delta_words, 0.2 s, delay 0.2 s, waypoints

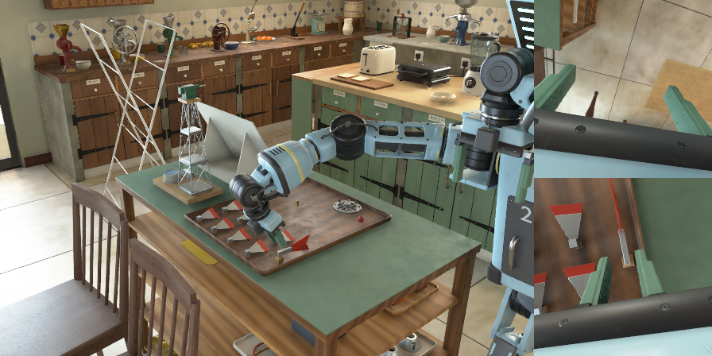R 26 734 1262, 39 87 29, 61 -1 -79, 31. L 401 387 861, 0 100 0, 65 0 -76, 110. Base. Camera 1692, 0 40 92, 100 1 0

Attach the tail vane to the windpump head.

R right 21 down 34 away 12 ccw 1 L away 1 tipaway 0 B499500500
